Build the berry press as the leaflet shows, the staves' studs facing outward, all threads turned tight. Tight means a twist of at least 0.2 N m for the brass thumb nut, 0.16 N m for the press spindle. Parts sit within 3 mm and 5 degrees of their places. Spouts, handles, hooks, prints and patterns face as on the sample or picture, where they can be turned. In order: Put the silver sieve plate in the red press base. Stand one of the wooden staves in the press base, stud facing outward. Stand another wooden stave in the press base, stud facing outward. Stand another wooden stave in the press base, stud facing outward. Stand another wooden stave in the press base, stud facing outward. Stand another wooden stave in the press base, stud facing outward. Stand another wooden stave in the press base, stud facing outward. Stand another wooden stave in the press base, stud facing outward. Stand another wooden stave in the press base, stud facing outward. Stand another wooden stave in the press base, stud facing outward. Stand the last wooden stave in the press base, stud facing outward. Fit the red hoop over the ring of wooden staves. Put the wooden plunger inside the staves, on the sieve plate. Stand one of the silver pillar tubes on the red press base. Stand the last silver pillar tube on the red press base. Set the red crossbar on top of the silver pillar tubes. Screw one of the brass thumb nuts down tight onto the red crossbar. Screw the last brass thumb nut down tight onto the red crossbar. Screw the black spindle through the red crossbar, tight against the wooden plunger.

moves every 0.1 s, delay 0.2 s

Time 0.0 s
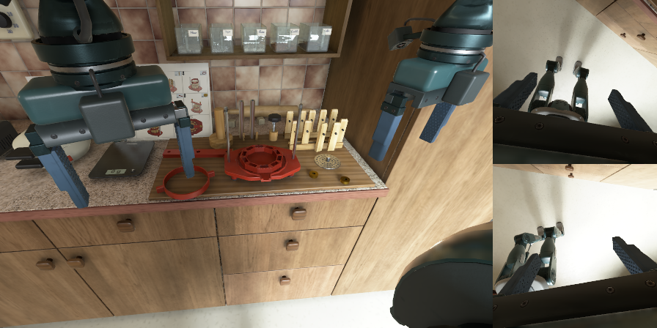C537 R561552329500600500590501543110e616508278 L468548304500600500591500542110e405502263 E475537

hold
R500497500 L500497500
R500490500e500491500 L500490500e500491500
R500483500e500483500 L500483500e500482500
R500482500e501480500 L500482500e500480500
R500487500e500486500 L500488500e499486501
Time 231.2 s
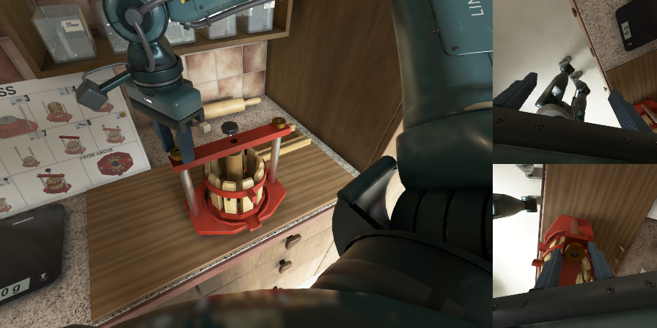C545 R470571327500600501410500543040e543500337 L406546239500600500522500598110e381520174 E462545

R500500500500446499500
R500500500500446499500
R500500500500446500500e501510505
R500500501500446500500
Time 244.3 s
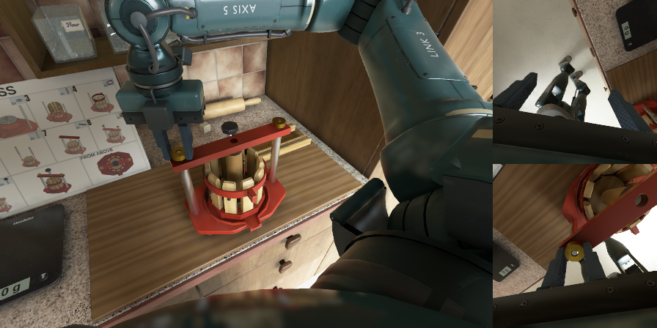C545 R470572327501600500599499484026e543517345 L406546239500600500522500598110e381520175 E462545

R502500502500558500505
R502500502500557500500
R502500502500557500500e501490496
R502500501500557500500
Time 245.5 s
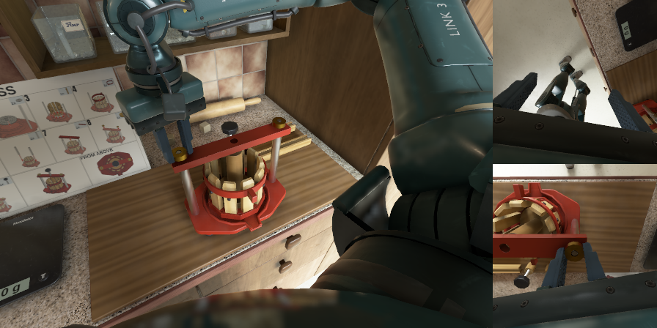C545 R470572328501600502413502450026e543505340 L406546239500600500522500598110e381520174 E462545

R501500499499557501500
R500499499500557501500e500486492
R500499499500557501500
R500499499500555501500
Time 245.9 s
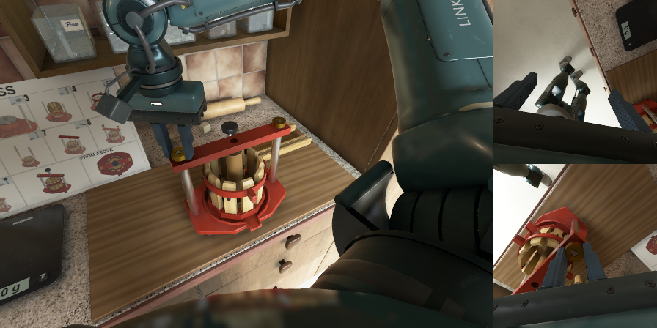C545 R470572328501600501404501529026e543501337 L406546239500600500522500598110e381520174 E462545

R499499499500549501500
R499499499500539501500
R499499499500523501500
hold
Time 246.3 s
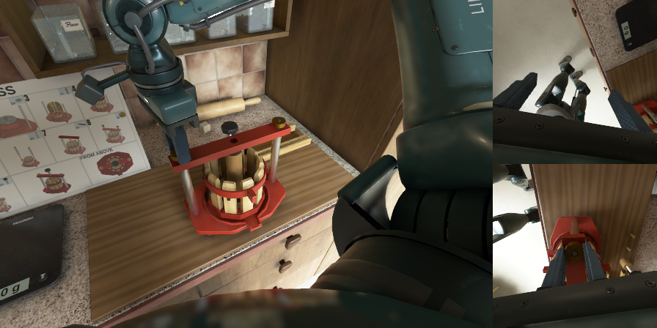C545 R470572328502600501450500586026e542496334 L406546239500600500522500598110e381520174 E462545

hold
hold
R499499499500500501514
hold
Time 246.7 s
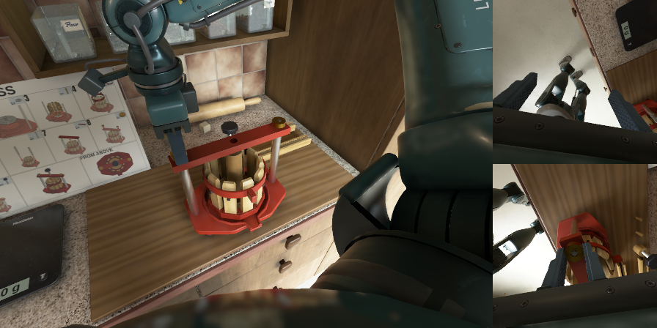C545 R470572328502600501462500592026e542496334 L406546239500600500522500598110e381520174 E462545

hold
hold
R500501501500499500500
R500501501500497500500
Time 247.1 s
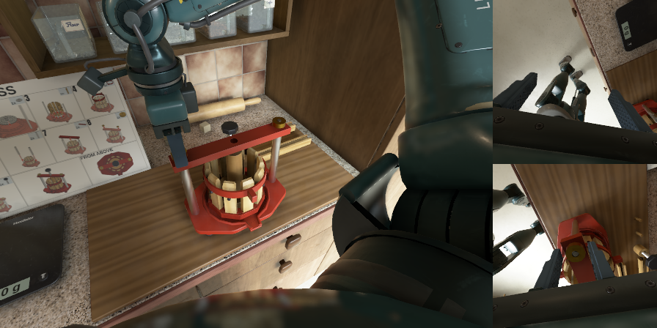C545 R470572327501600501462500592040e542496334 L406546239500600500522500598110e381520174 E462545

R500500500500490500500
R500500500500478500500
R500500500501465500500e501506504
R500500500501455500500
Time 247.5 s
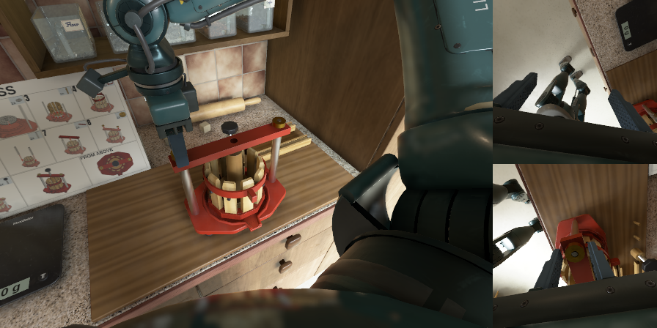C545 R470572327501600501448500585040e543497335 L406546239500600500522500598110e381520174 E462545

R500500500500449500500
R500500500500447500500
R501500501501447500500e501510506
R500500500501447499500
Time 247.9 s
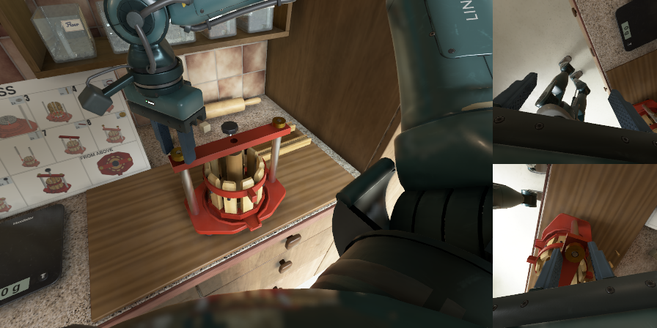C545 R470572327500600501405500532040e543502338 L406546239500600500522500598110e381520174 E462545

R500501500500448499500
R500501500500448500500
R501500501500447500500e502509504
R501500500501447500500
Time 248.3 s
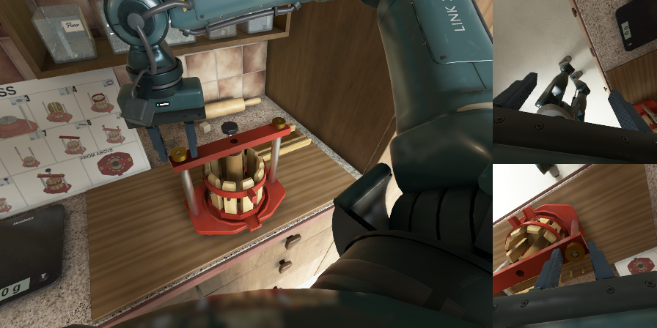C545 R470572328501600501410501457040e544506341 L406546239500600500522500598110e381520174 E462545

R500500500501447500500
R500500500500447500500
R500500500500447499500e499507503
R500500500500447499500
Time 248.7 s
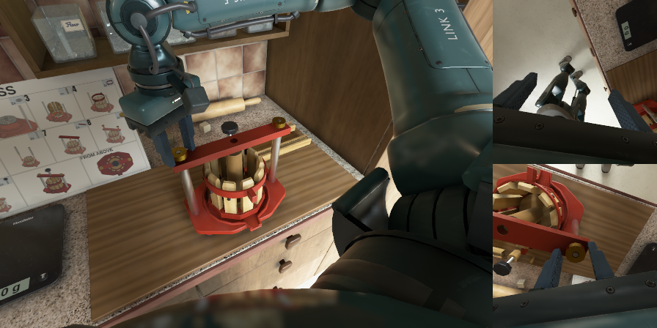C545 R470572328500600501465501406040e544510342 L406546239500600500522500598110e381520174 E462545

R500500500500447500500
R500500500500448500500
R500500500501447500500e499506502
R500500500500447500500
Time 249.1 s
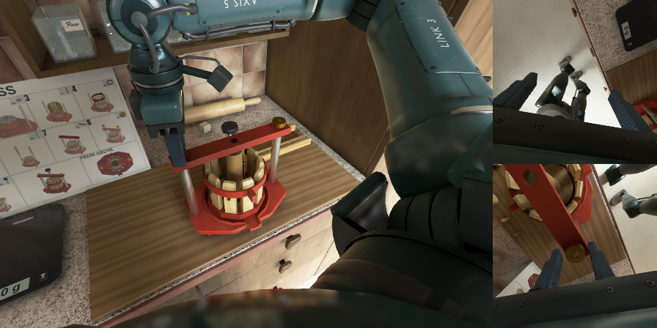C545 R470572328501600501539501408040e544514344 L406546239500600500522500598110e381520174 E462545

R500500500500447499500
R500500500500447499500e498505502
R500500500500447500500
R500500500500447500500
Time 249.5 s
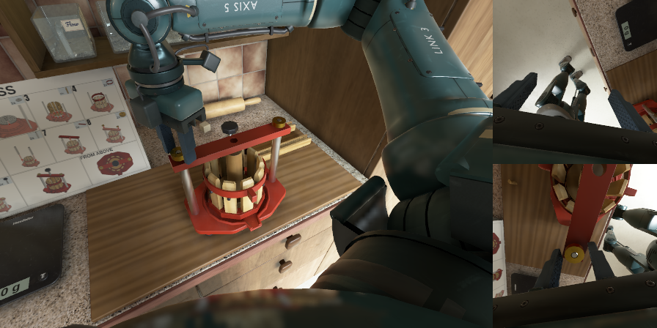C545 R470572327501600501592499461040e543516345 L406545239500600500522500598110e381520174 E462545

R500501500500451500500
R500500500500458500500
R500500500501471500500e500500500
hold
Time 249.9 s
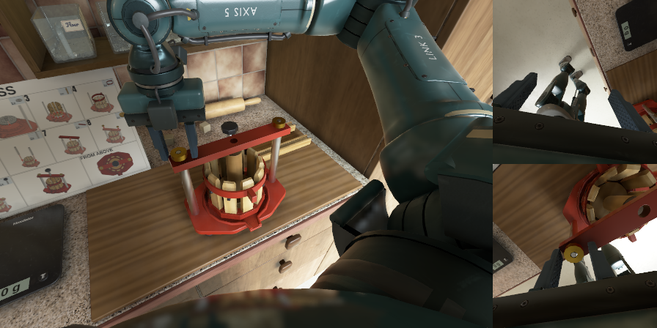C545 R470572327500600501595499530040e543520346 L406546239500600500522500598110e381520174 E462545

R500500500500497500500
hold
R500500500500500500495
R500500500
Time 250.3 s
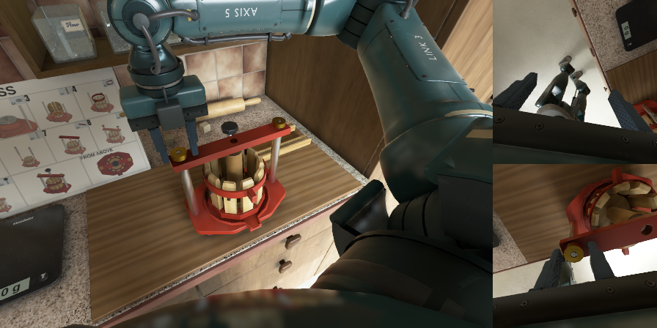C545 R470572328500600501591499541040e544519346 L406546239500600500522500598110e381520174 E462545

R500500500500500500495
R500500500500500500495
R500500500500500500495
R500500500500500500495
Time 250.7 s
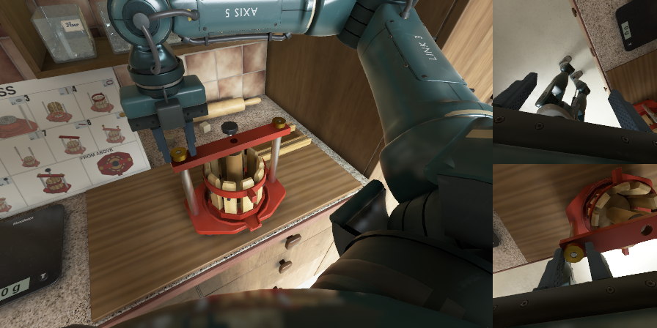C545 R470572328500600501591499541030e543519346 L406546239500600500522500598110e381520174 E462545

R501500500500500500495
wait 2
R502500501500500499495
R502500501500508500500
R502500501500521500500
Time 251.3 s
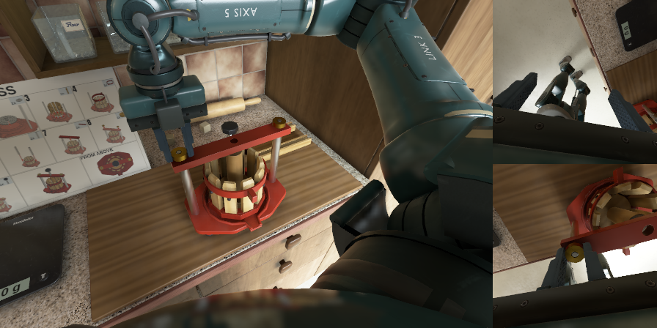C545 R470572327500600501591499541026e543519346 L406546239500600500522500598110e381520174 E462545

R501500501500536500500
R501500501500547500500
R501500501499552500500e500491497
R501500500499554500500
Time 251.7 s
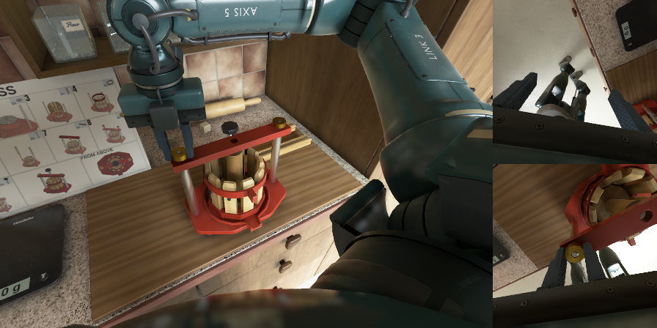C545 R470572327501600502600499506026e543518345 L406546239500600500522500598110e381520174 E462545

R501500500500555501500
R501500500500555501500
R501500500500555501500
R501500501500554501500e503491497
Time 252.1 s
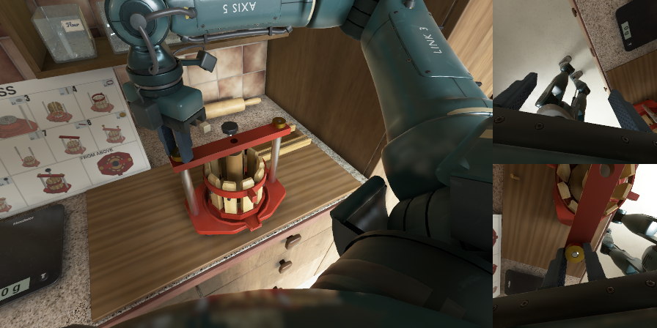C545 R470572327501600501576500435026e543515344 L406546239500600500522500598110e381520174 E462545

R501500501500554501500
R501500501500555501500
R501500501500555501500e502491496
R500500501500555501500
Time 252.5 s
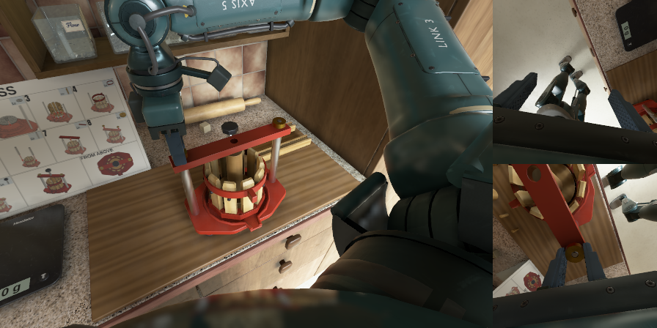C545 R470572327502600501508501400026e543512343 L406546239500600500522500598110e381520174 E462545

R500500501500555501500
R500500501500555501500e502489495
R500500501500554501500
R500500501501554501500
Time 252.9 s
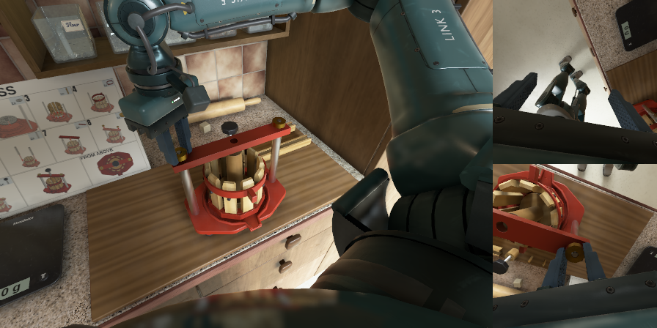C545 R470572327502600501435502424026e543508341 L406546239500600500522500598110e381520174 E462545

R500500501501550501500
R500500501501543501500
R500500501501530501500
R500500501500515501500
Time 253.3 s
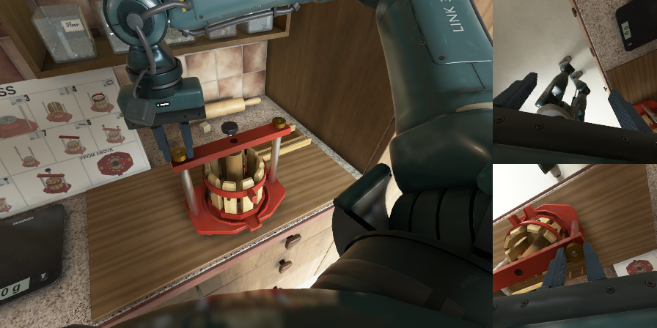C545 R470572327502600501401502487026e543504340 L406546239500600500522500598110e381520174 E462545

hold
hold
R500500501500501501520
hold
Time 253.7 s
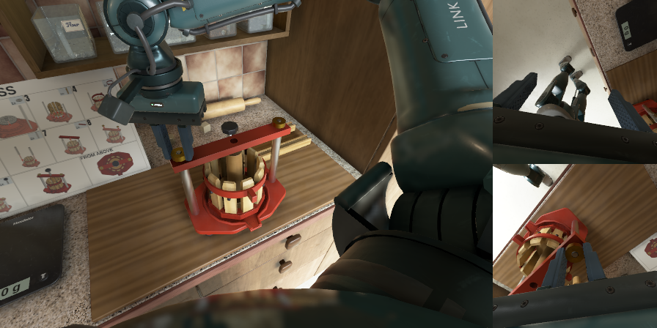C545 R470572327501600501400501506026e543504339 L406546239500600500522500598110e381520174 E462545

hold
hold
R500500499501498500500
R500500499501487500500e500499499
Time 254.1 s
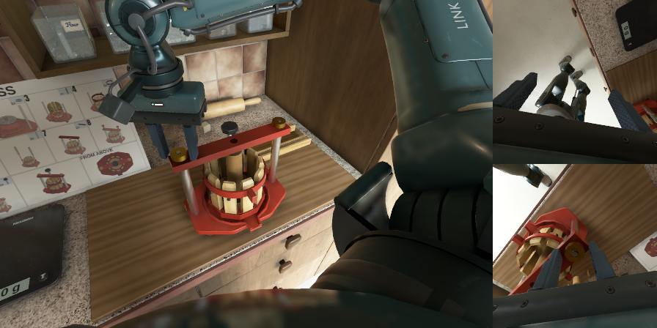C545 R470572328501600501400501507046e543504339 L406546239500600500522500598110e381520174 E462545

R500500500500472500500
R500500500500459500500
R501500500500451499500
R501500500500448499500e500508504
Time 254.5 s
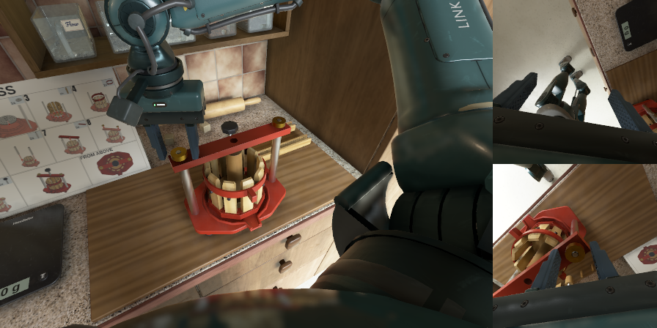C545 R470572328500600501402501480046e544505340 L406545239500600500522500598110e381520174 E462545

R500500500500447500500
R500500500500446500500
R500500500500446500500
R500500501501447500500e500507503
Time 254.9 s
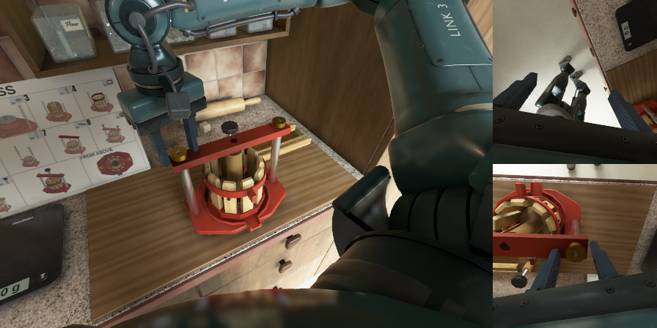C545 R470572327501600501443501418046e544509342 L406545239500600500522500598110e381520174 E462545

R500500500501447500500
R500500500500446499500
R500501500500446499500
R500501500500447500500e500505502
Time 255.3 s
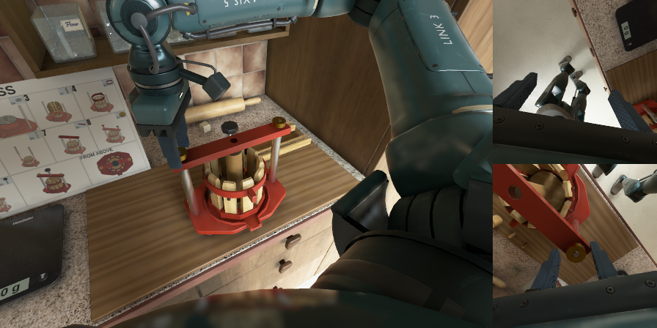C545 R470572327501600501516501401046e544513344 L406545239500600500522500598110e381520174 E462545

R500500500500448500500
R500499500500454500500
R500500500500463500500
R500500501500479500500
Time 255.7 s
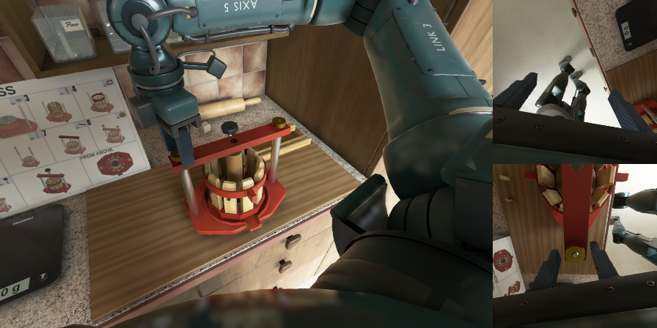C545 R470572328501600501580500440046e544516345 L406546239500600500522500598110e381520174 E462545

R500500500500492500500
hold
hold
R501487500
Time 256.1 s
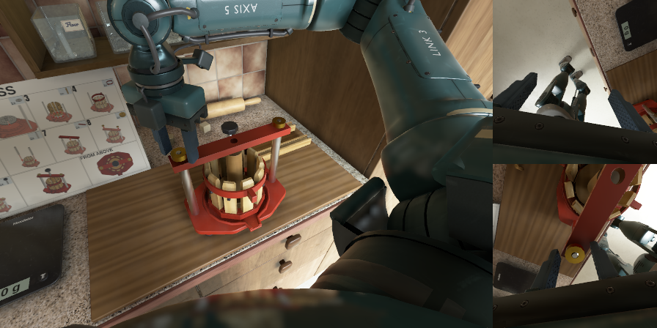C545 R470572328500600501593500463046e544517345 L406546239500600500522500598110e381520174 E462545

R502476504500499500526
R505479521500493500500
R510491540500487500500
R513504551500483500500e517510502
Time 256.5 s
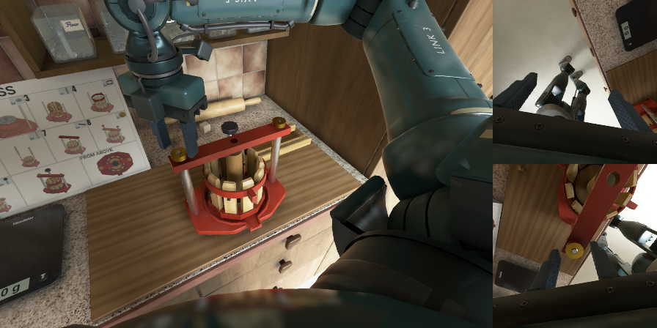C545 R470566329500600501593500464052e545515344 L406546239500600500522500598110e381520174 E462545

R514513553501482500500e515511502
R513519551501483500500
R512523550501483500500
R512526550501483500500
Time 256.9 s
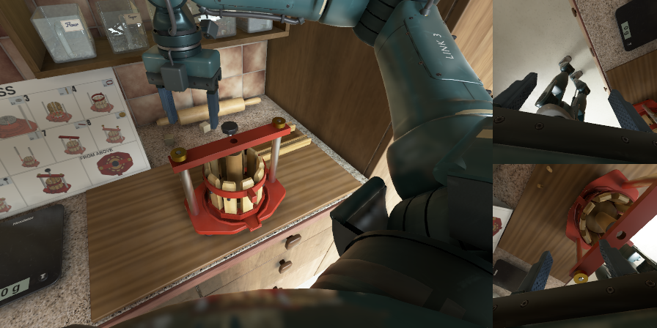C545 R476568350500600501599500487072e552521345 L406546239500600500522500598110e381520174 E462545

R513527549501483500500
R512526548500484500500
R512526548500484500500
R512526547501484500500
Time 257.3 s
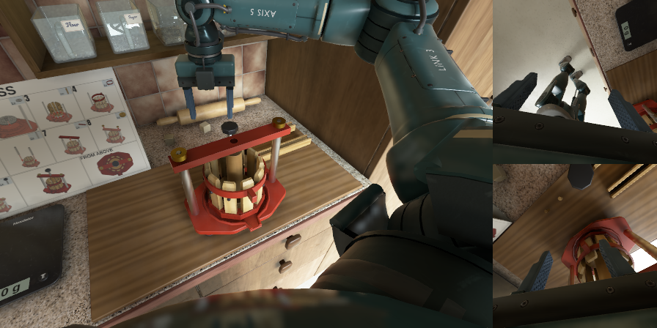C545 R481579370500600501599500512072e553528347 L406546239500600500522500598110e381520174 E462545

R511526543501485500500
R507524532501489500500
R504520520501493500500
R501511509
